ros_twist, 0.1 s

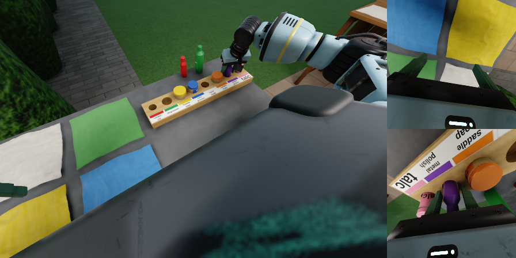R 574 -482 859, 29 -10 -95, 34 94 0, 46. L 379 331 984, 0 0 -100, 1 100 0, 110. Base. Head -31 61. Camera 173 -34 1285, 42 -25 -87, -52 -85 0

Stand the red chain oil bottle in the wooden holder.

right_twist: {linear: {x: 0.004, y: -0.003, z: 0.085}, angular: {x: 0.00, y: 0.00, z: 0.00}}
right_gripper: {position: 0.046}
left_twist: {linear: {x: 0.000, y: 0.000, z: 0.000}, angular: {x: 0.00, y: 0.00, z: 0.00}}
left_gripper: {position: 0.110}
cmd_vel: {linear: {x: 0.000, y: 0.000}, angular: {z: 0.00}}
head: {pan: 0.00, tilt: 0.00}
